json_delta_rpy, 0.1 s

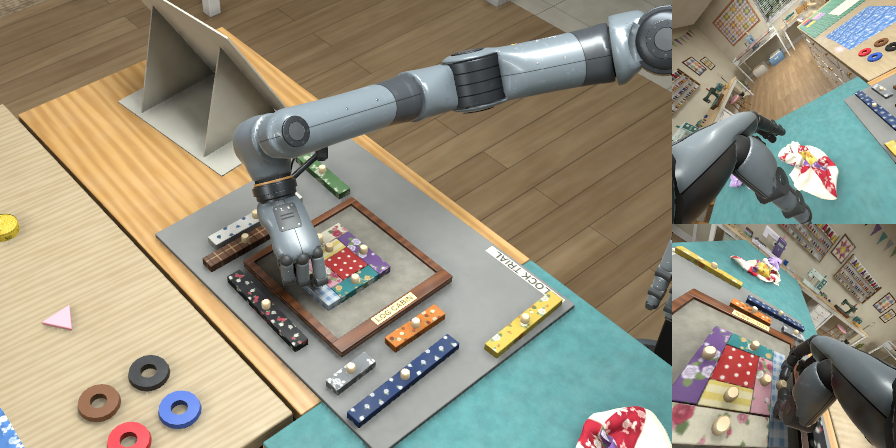R 591 -521 35, 4 7 -100, 55 83 8, 2, tips 17 32 108, 25 56 109, 6 44 67, -13 42 59. L 505 -30 287, 0 0 -100, -100 0 0, 96, tips 17 13 122, 29 -106 123, 6 -107 125, -18 -107 121. Camera 1352 80 1114, -58 -41 -70, -58 81 0

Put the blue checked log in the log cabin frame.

{"right": {"position": {"x": 0.1, "y": -0.2, "z": 0.4}, "grip": 0.04, "index": {"index_x": 0.0, "index_y": 1.1, "index_z": 0.1}}}
